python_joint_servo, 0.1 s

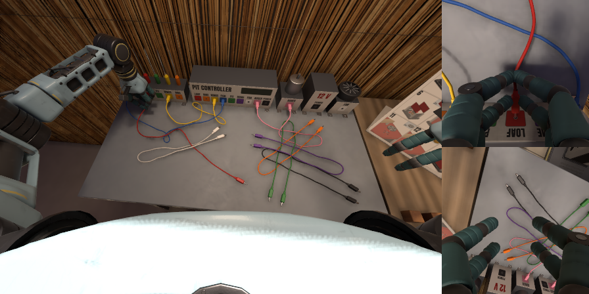R joints 67 122 -56 135 109 -92 -90, 261 -416 213, 0 1 -100, -30 95 0, 40, tips 18 -28 131, 19 28 131, -19 28 131, -19 -28 131. L joints 70 44 -74 70 76 -86 -71, 568 304 42, 1 1 -100, 10 99 1, 0, tips 19 3 129, 19 -6 130, -19 -10 130, -19 11 131. Torso joints 713. Base. Head 0 63. Camera 116 -1 543, 45 0 -89, 0 -100 0
right.servo_j([1.175, 2.132, -0.970, 2.363, 1.904, -1.597, -1.575])
right.gripper.move(0.040)
right.move_thumb(0.018, -0.028, 0.131)
right.move_index(0.019, 0.028, 0.131)
right.move_middle(-0.019, 0.028, 0.131)
right.move_ring(-0.019, -0.028, 0.131)
left.servo_j([1.230, 0.761, -1.299, 1.221, 1.321, -1.509, -1.240])
left.gripper.move(0.000)
left.move_thumb(0.019, 0.003, 0.129)
left.move_index(0.019, -0.006, 0.130)
left.move_middle(-0.019, -0.010, 0.130)
left.move_ring(-0.019, 0.011, 0.131)
torso.move(0.713)
base.move(0.000, 0.000, 0.000)
head.move(-0.001, 1.101)

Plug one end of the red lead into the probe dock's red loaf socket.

right.servo_j([1.174, 2.130, -0.969, 2.361, 1.904, -1.598, -1.574])
right.gripper.move(0.039)
right.move_thumb(0.018, -0.029, 0.131)
right.move_ring(-0.019, -0.029, 0.131)
left.servo_j([1.235, 0.744, -1.298, 1.193, 1.318, -1.508, -1.251])
left.move_thumb(0.019, -0.029, 0.101)
left.move_index(0.019, 0.040, 0.079)
left.move_middle(-0.019, 0.039, 0.080)
left.move_ring(-0.019, -0.038, 0.079)
